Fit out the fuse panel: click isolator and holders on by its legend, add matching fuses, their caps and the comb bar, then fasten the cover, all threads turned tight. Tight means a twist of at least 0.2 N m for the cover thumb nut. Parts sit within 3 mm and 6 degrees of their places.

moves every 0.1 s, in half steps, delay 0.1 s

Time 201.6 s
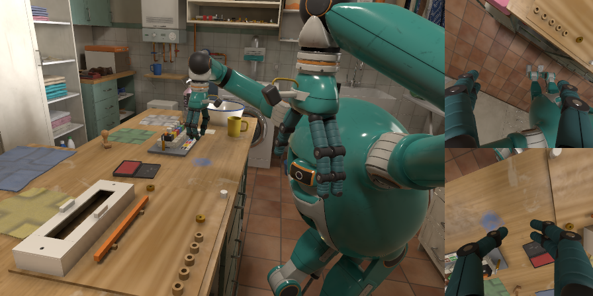C521 R486579487500600500461500408037t500473646i512527646m488527647e503540556 L534547358500600500469500595126t500575645i512426647m488426647e590524322

R556502387500454500500e441492395
R561508393498456499500
R561534406498460499500
R554562423500466500500
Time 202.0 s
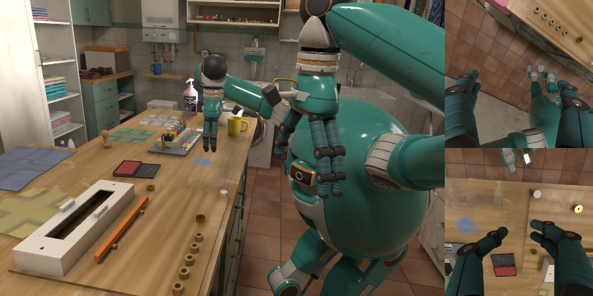C521 R498580463500600500496500400037t500473646i512527646m488527647e489540534 L534547358500600500469500595126t500575645i512426647m488426647e590524322

R536578452500476500500
R517582477498486499500
R506570495498494499500
R503552500
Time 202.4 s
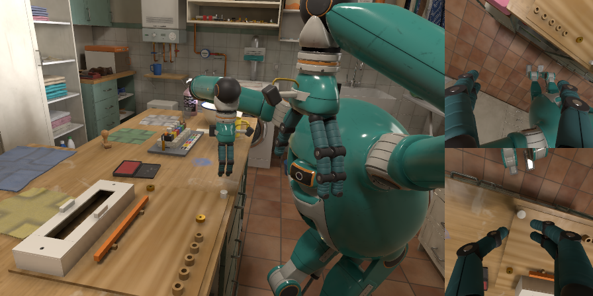C521 R506595451500600501514501401037t500473646i512527646m488527647e484548521 L534547358500600500469500595126t500575645i512426647m488426647e590524322

R500528500
R500512500
hold
hold
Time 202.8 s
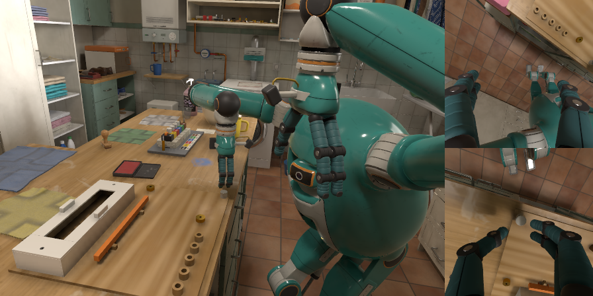C521 R506602451500600500515500401037t500473646i512527646m488527647e483552521 L534547358500600500469500595126t500575645i512426647m488426647e590524322

hold
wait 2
R504518498t500505500i500496501m500494500
R508536496
R507540498t500506500i500495500m500494500
